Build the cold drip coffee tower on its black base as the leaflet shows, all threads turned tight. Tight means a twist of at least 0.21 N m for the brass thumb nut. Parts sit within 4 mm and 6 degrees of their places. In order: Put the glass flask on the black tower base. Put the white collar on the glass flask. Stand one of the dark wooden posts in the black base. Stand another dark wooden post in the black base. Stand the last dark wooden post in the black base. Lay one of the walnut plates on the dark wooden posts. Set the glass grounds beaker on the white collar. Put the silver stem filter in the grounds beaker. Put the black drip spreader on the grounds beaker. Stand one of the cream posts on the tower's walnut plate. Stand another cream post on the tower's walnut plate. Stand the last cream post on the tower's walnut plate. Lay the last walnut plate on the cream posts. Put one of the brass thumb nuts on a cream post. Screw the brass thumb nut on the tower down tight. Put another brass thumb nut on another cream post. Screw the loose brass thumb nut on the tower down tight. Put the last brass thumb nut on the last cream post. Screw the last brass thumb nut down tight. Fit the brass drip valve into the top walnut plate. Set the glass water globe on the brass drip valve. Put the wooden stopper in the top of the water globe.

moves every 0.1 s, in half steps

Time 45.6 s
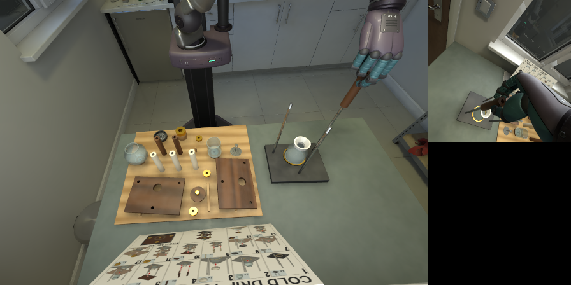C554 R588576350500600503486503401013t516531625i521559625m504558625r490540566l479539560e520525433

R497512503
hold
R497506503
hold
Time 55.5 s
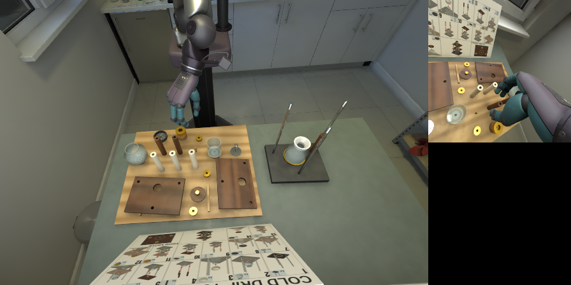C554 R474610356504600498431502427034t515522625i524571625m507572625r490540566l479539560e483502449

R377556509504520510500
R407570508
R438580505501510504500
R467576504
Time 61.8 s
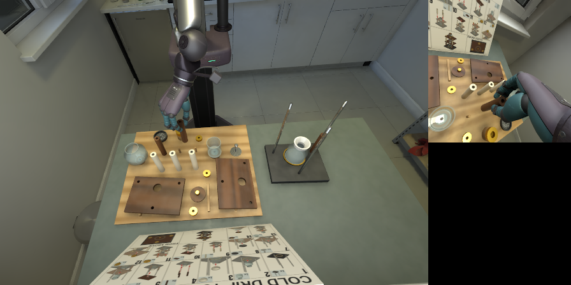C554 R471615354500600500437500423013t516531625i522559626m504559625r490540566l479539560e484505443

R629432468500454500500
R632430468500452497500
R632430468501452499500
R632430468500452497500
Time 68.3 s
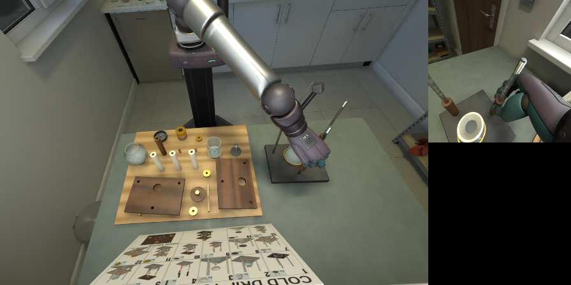C554 R569627328531593521552502415013t515532625i520559625m503560626r490540566l479539560e481544399

R497558503
R497532503
hold
hold
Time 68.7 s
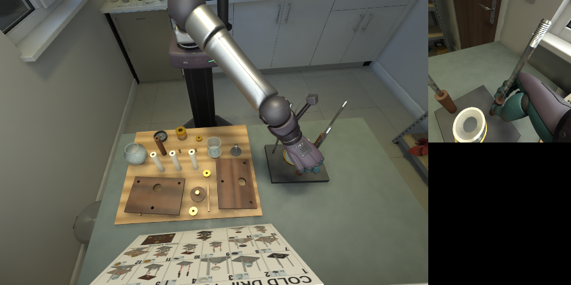C554 R569636328531593521552502415013t515532625i520559625m504560626r490540566l479539560e482548397

hold
Rt499501500i500499500m500499500
Rt499500500i500499500m500499500
R497500503t500498500i500502500m500502500
R499494501t500497500i499505500m500504500
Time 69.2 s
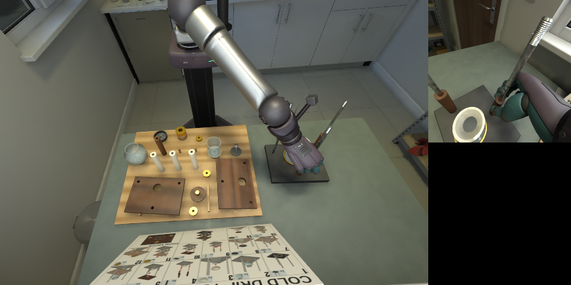C554 R569637328531593521552502415015t515530625i521560625m504561626r490540566l479539560e482548397

R497470503t500491499i500512500m500511499
R499440501i502510500m501510499
R497404503t500495500m502506500
R497376503t500499500i502502500m502502500
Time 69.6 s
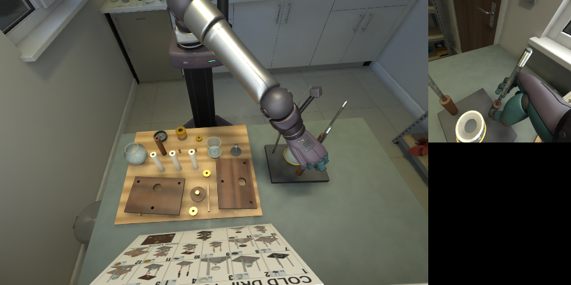C554 R569628328531593521552502415035t515521625i522571625m505571626r490540566l479539560e481545399

R497356503i502500500
R499348501
R499346501
R499350504
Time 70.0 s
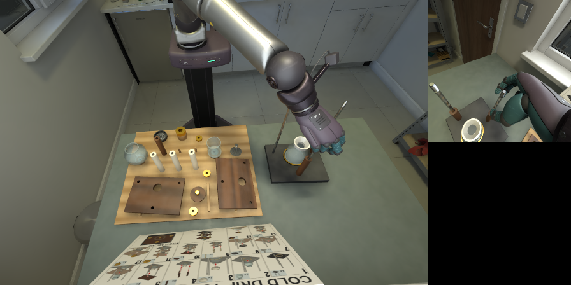C554 R569604328531593521552502415034t515522625i524571625m506572625r490540566l479539560e481535405

R499364504
R496382504
R490414504500502500500
R479442507500506500500
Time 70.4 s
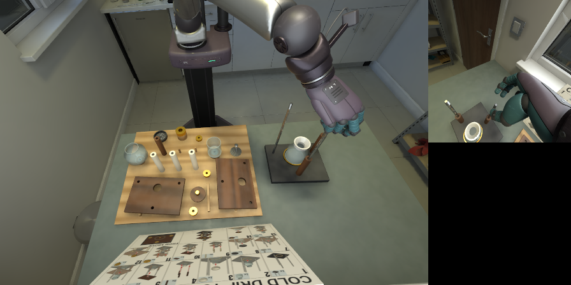C554 R568587328531593521552502414034t515522625i524571625m506572625r490540566l479539560e481529409

R449478514501516504500
R418506522501528507500
R387526528501538510500
R370536533503544511500
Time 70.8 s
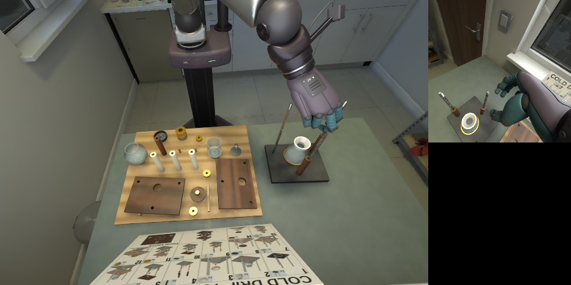C554 R556587331531594517538504408034t515522625i524571625m506572625r490540566l479539560e477521416

R360542535504548513500e473438578
R357542538503550514500e483444576
R356544536503550514500e494450574
R357542538503550514500e504456569
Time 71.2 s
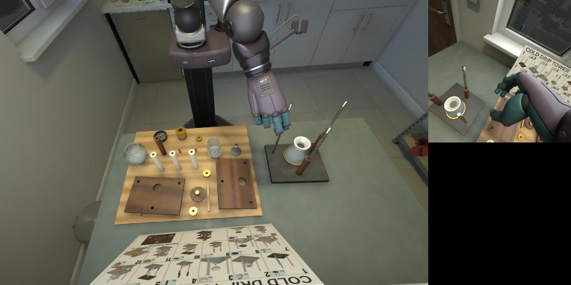C554 R534594336528596510512507401034t515522625i524571625m506572625r490540566l479539560e474511429

R358542536503550514500
R358542536503548514500
R357542535503548514500
R358544536503548514500
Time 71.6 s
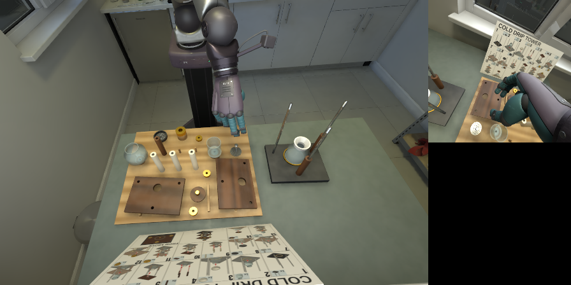C554 R514601341523597506488509401034t515522625i524571625m506572625r490540566l479539560e475506438

R358544536503550514500
R360542535503550514500
R360542535503550514500
R360542535503550514500
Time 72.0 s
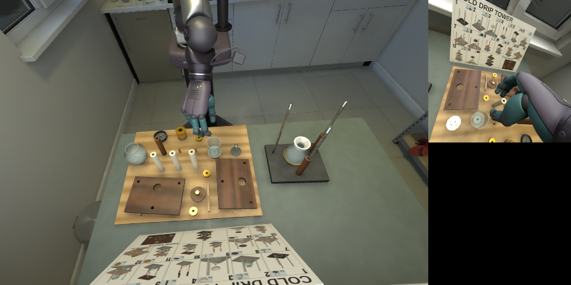C554 R489609346516599501458508410034t515522625i524571625m506572625r490540566l479539560e479504443

R358544536503550514500
R360544535503550514500
R360544535503550514500
R360544535503548514500
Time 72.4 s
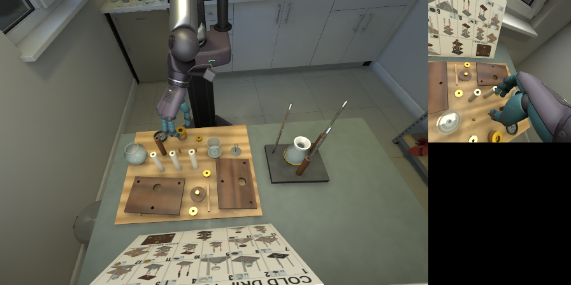C554 R467616351509600499434506425034t515522625i524571625m506572625r490540566l479539560e482505442

R364542533503548514500e517520463
R370540531503546514500
R391536526503538511500
R415532522501530510500
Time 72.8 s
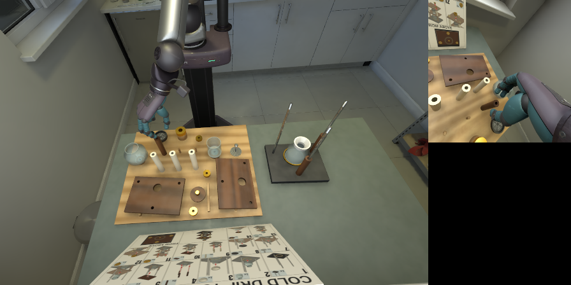C554 R447622356502600500418502442034t515522625i524571625m506572625r490540566l479539560e485508436

R446532514501518507500
R472532508
R490524504
R497514503
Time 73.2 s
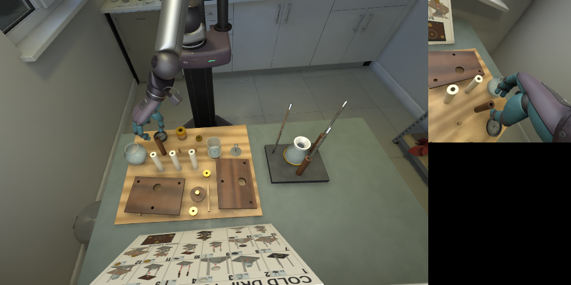C554 R442627357500600500415500447034t515522625i524571625m506572625r490540566l479539560e487511431

hold
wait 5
R500500500
hold
hold
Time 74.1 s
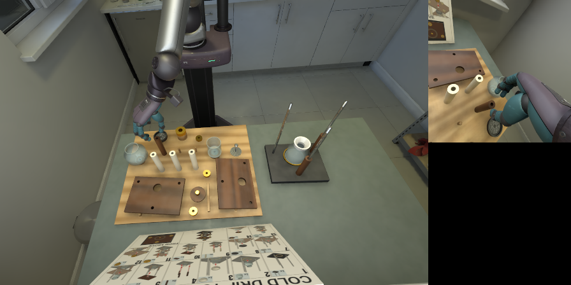C554 R442628357500600500415500447034t515522625i524571625m506572625r490540566l479539560e488512430

hold
hold
R499516501
R499532501
R500550503
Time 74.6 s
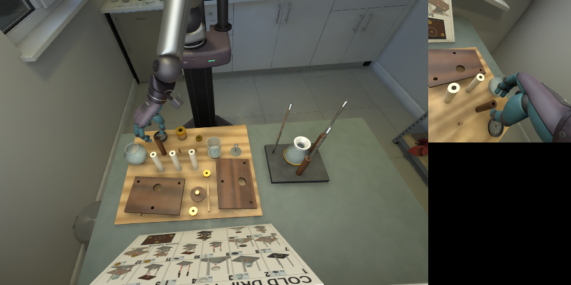C554 R442630357500600500415500447034t515522625i524571625m506572625r490540566l479539560e488513429

R500556503
R500550503
R500540503
hold
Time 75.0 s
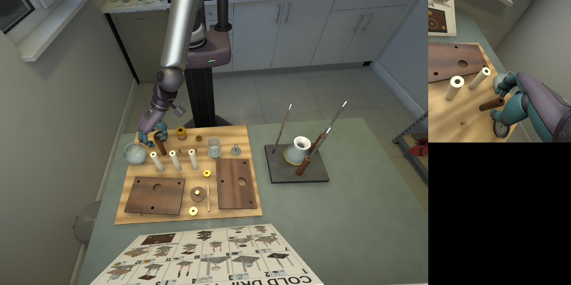C554 R442638357500600500415500447034t515522625i524571625m506572625r490540566l479539560e492518423

hold
R497504503
R497500503
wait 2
Rt501509500i498497500m498496501
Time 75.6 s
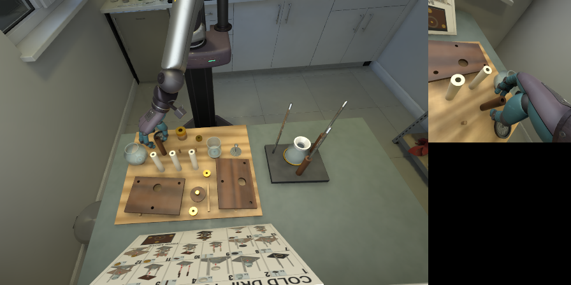C554 R442639357500600500415500447034t515522625i524571625m506572625r490540566l479539560e493519422

hold
Rt501509500i498497501
Ri499497500m500496500
Rt500502500i500497500m500496500
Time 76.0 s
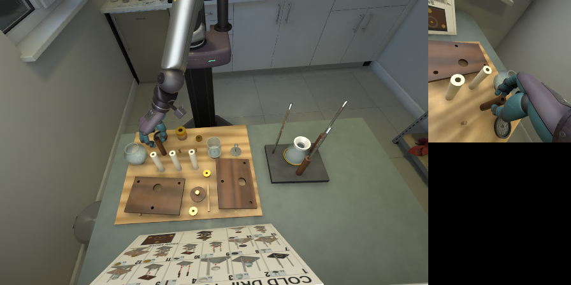C554 R442639357500600500415500447020t516532625i521567626m504567626r490540566l479539560e493519422

Ri500497500m500495500
Ri500497500m500495499
Ri500497500m500495499
Ri500497500m500494499
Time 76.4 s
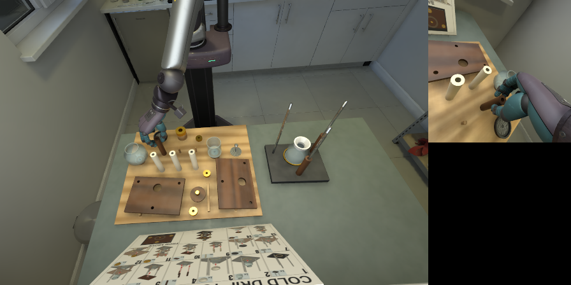C554 R442639357500600500415500447016t516532625i522564626m504562626r490540566l479539560e493519422

Rt499502499i500496500
Rt499503498i499496499m500494498
Rt499504498m501493497
Rt499506498i500497499
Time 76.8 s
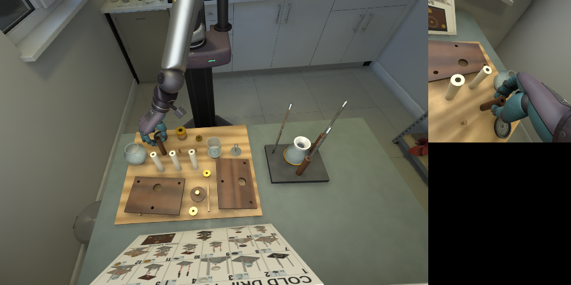C554 R442639357500600500415500447014t516530624i521560625m504558626r490540566l479539560e493519422

Rt499509499i500497500m501494497
R499490501
R499476501
R499458501
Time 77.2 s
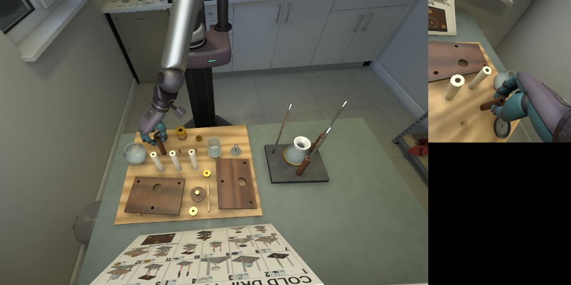C554 R442639357500600500415500447013t516531625i521559626m504558626r490540566l479539560e493518423

R499446501
R499438501
R499430501
R499432501
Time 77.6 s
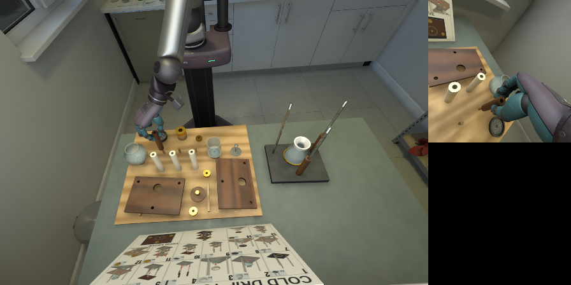C554 R442629357500600500415500447013t516531625i521559626m504558626r490540566l479539560e489513429

R499442501
R500460503e479480527
R499478501
hold
